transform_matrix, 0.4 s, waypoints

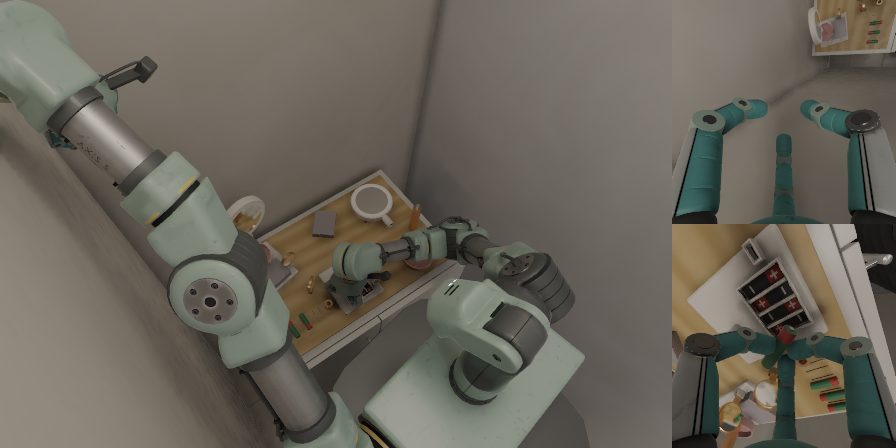R 399 -133 68, 12 -7 -99, -30 95 -10, 11, tips 0 -18 133, 8 8 131, -9 8 131. L 584 154 772, 41 -20 -89, -89 -30 -34, 40, tips 0 28 147, 24 -14 146, -24 -14 147. Base. Camera 36 236 1265, 38 -35 -86, -69 -72 -2
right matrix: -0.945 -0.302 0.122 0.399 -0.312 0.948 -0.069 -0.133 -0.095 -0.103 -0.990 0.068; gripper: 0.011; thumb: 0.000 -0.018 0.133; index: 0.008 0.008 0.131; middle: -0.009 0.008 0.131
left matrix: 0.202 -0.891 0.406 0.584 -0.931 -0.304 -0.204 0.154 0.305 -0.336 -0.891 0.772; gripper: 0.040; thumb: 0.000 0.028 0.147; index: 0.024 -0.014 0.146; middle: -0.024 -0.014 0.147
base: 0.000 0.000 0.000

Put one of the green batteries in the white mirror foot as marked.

right matrix: -0.986 0.169 -0.005 0.395 0.168 0.986 0.005 -0.147 0.006 0.004 -1.000 0.045; gripper: 0.000; thumb: 0.000 -0.013 0.130; index: 0.006 0.004 0.128; middle: -0.007 0.004 0.129
left matrix: 0.202 -0.892 0.405 0.584 -0.931 -0.304 -0.204 0.154 0.305 -0.336 -0.891 0.772; middle: -0.024 -0.014 0.146
